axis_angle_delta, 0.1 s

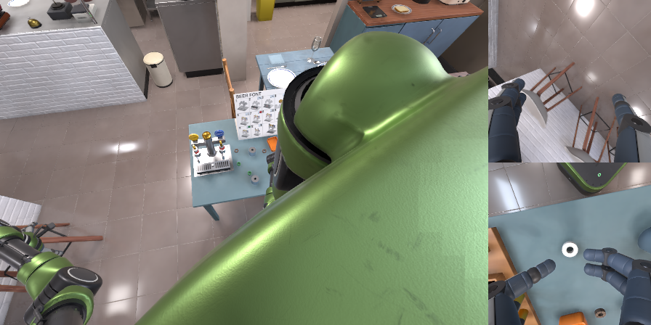R 191 -500 822, 2 1 -100, 68 73 3, 37, tips 0 -27 129, 12 26 130, -12 27 131. L 688 442 1045, 45 16 -88, -89 4 -45, 126, tips 0 75 145, 12 -74 147, -12 -74 147. Base. Head -48 63. Camera 76 -46 1816, 30 -34 -89, -74 -67 0

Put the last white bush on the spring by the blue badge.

right position: 0.0 0.0 -0.5; gripper: 3.7; thumb: 0.0 0.1 0.0; index: 0.0 -0.1 0.0; middle: 0.0 0.0 0.0
left position: 0.0 0.0 0.0
base: 0.0 0.0 0.0
